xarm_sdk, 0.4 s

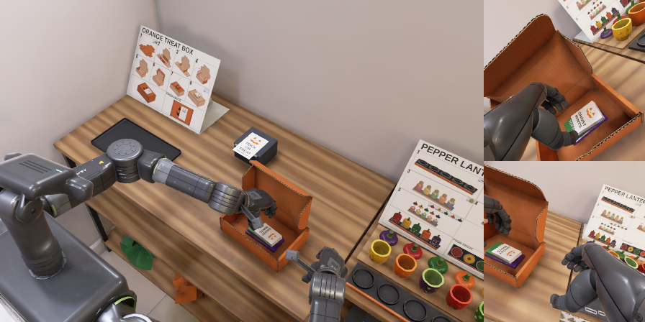R 473 -366 938, 9 37 -92, 100 -3 8, 59, tips 15 10 124, 21 84 125, 4 84 126, -13 84 122, -27 87 109. L 531 -159 912, 7 -4 -100, -98 19 -7, 47, tips 16 -13 125, 21 -75 126, 4 -75 126, -12 -75 122, -28 -72 109. Base. Camera -78 -559 1958, 53 42 -74, 61 -79 -1
right.set_servo_cartesian([473.4, -365.9, 937.6, 174.9, -22.0, 90.0])
right.set_gripper_position(526)
right.move_thumb(15.0, 9.5, 124.0)
right.move_index(20.8, 83.9, 125.3)
right.move_middle(3.8, 83.9, 125.5)
right.move_ring(-12.6, 84.1, 121.6)
right.move_little(-27.1, 86.6, 109.2)
left.set_servo_cartesian([530.9, -158.7, 911.7, -175.8, -1.6, -101.3])
left.set_gripper_position(416)
left.move_thumb(16.1, -13.2, 124.6)
left.move_index(21.2, -75.4, 125.5)
left.move_middle(4.5, -74.9, 125.8)
left.move_ring(-12.2, -75.5, 122.1)
left.move_little(-27.9, -72.0, 108.8)
base.move(0.0, 0.0, 0.0)

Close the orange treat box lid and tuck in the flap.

right.set_servo_cartesian([512.6, -332.3, 925.5, 180.3, -36.8, 82.3])
right.move_thumb(15.1, 9.2, 124.0)
right.move_index(20.8, 84.1, 125.3)
right.move_middle(3.8, 84.1, 125.5)
right.move_ring(-12.6, 84.3, 121.7)
left.set_servo_cartesian([490.0, -144.2, 940.3, -168.3, -3.5, -114.3])
left.set_gripper_position(565)
left.move_thumb(15.5, -7.4, 124.6)
left.move_index(21.2, -85.9, 125.5)
left.move_middle(4.5, -85.4, 125.8)
left.move_ring(-12.2, -86.9, 122.1)
left.move_little(-27.9, -88.5, 108.7)
base.move(0.0, 0.2, 0.0)
